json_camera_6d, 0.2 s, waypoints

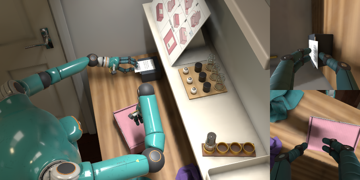R 39 166 1695, -3 68 73, -60 -60 53, 38, tips 0 -28 145, 12 27 147, -12 27 146. L -5 -130 2028, 97 13 22, -26 60 76, 20, tips 0 19 145, 12 -18 147, -12 -19 146. Base. Camera 1595, -6 -62 -79
{"right": {"position": [0.039, 0.166, 1.695], "rotation": [-0.802, 0.422, -0.423, -0.597, -0.602, 0.531], "gripper": 0.038, "thumb": [0.000, -0.028, 0.145], "index": [0.012, 0.027, 0.147], "middle": [-0.012, 0.027, 0.146]}, "left": {"position": [-0.005, -0.130, 2.028], "rotation": [0.034, 0.789, -0.613, -0.258, 0.600, 0.757], "gripper": 0.020, "thumb": [0.000, 0.019, 0.145], "index": [0.012, -0.018, 0.147], "middle": [-0.012, -0.019, 0.146]}, "base": [0.000, 0.000, 0.000]}

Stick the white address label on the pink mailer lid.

{"right": {"position": [0.039, 0.166, 1.695], "rotation": [-0.802, 0.422, -0.423, -0.597, -0.602, 0.531], "gripper": 0.038, "thumb": [0.000, -0.029, 0.145], "index": [0.012, 0.027, 0.147], "middle": [-0.012, 0.027, 0.147]}, "left": {"position": [-0.005, -0.130, 2.028], "rotation": [0.036, 0.789, -0.613, -0.259, 0.600, 0.757], "gripper": 0.015, "thumb": [0.000, 0.018, 0.145], "index": [0.012, -0.017, 0.147], "middle": [-0.012, -0.018, 0.146]}, "base": [0.000, 0.000, 0.000]}
